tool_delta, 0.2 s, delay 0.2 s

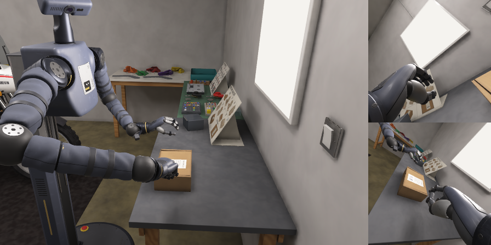R -59 530 774, 13 94 32, 36 -34 87, 0, tips 33 78 95, 29 109 121, 5 40 64, -10 37 59, -22 37 55. L -39 551 1265, 88 47 5, -47 88 -1, 19, tips 15 -30 125, 21 -64 126, 4 -64 125, -12 -64 121, -27 -67 109. Base. Camera 1487, 1 37 93, 100 -2 0

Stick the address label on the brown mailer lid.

R502499500t500500500i500500500m500500501r500500500l500500501 L501500499500500500501t500501500i499499500m500500500r500500500l500500500 B500500500
